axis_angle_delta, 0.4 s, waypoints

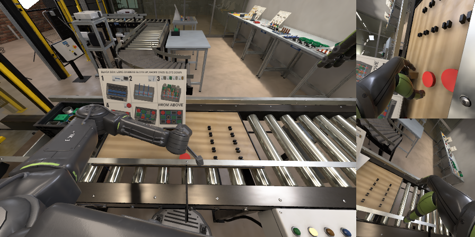R 404 -296 435, 0 0 -100, 100 0 0, 96, tips 15 -12 123, 21 106 124, 4 106 125, -13 107 122, -28 104 102. L 427 65 48, 20 39 -90, -89 46 0, 44, tips 15 -6 125, 15 -87 126, 7 -44 74, -10 -40 66, -21 -39 60. Base. Head 10 47. Camera 101 12 556, 67 12 -73, 17 -98 0

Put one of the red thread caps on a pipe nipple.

right position: 0.0 0.0 0.0; thumb: 0.0 0.0 0.0
left position: 0.2 0.1 -4.4; rotation: -0.52 0.82 -0.25 1.0; gripper: 4.4; thumb: 0.0 0.0 0.0; index: 0.0 0.0 0.0; middle: 0.0 0.0 0.0; ring: 0.0 0.0 0.0; little: 0.0 0.0 0.0
base: 0.0 0.0 0.0
